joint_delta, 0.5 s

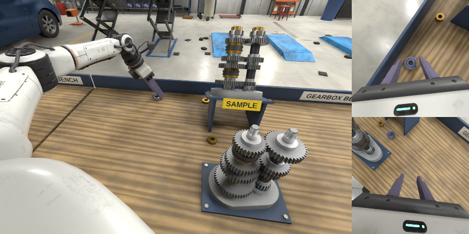R joints 96 42 -86 77 -74 76 -31, 593 -173 145, 19 41 -89, 91 -41 0, 46. L joints 87 66 -92 55 -74 62 -32, 596 558 41, 44 -14 -89, -29 -96 0, 63. Torso joints 318. Base. Head 40 40. Camera 135 55 456, 58 49 -64, 65 -76 0

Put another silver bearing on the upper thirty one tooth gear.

L475496501493509477490500 B500500500
